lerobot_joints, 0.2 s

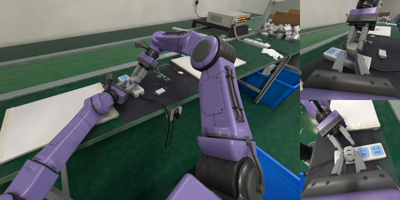R joints 139 39 -1 58 49 -107 104, 564 -416 66, 11 70 -71, 99 -15 1, 29. L joints 80 -22 99 43 98 16 -45, 564 -368 50, 33 -93 -18, -93 -29 -22, 34. Torso joints 460. Camera 107 -58 433, 53 -53 -66, -71 -71 0
{"right_j1.pos": 138.8, "right_j2.pos": 39.1, "right_j3.pos": -1.4, "right_j4.pos": 58.0, "right_j5.pos": 49.1, "right_j6.pos": -106.5, "right_j7.pos": 104.2, "right_grip.pos": 31, "left_j1.pos": 80.1, "left_j2.pos": -21.7, "left_j3.pos": 98.8, "left_j4.pos": 43.2, "left_j5.pos": 98.3, "left_j6.pos": 16.1, "left_j7.pos": -45.3, "left_grip.pos": 37, "t1.pos": 459.8}

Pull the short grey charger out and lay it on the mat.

{"right_j1.pos": 138.4, "right_j2.pos": 39.1, "right_j3.pos": -0.5, "right_j4.pos": 56.2, "right_j5.pos": 50.1, "right_j6.pos": -109.0, "right_j7.pos": 106.5, "right_grip.pos": 0, "left_j1.pos": 80.5, "left_j2.pos": -22.7, "left_j3.pos": 97.9, "left_j4.pos": 41.5, "left_j5.pos": 98.0, "left_j6.pos": 17.7, "left_j7.pos": -45.9, "left_grip.pos": 38, "t1.pos": 459.0}
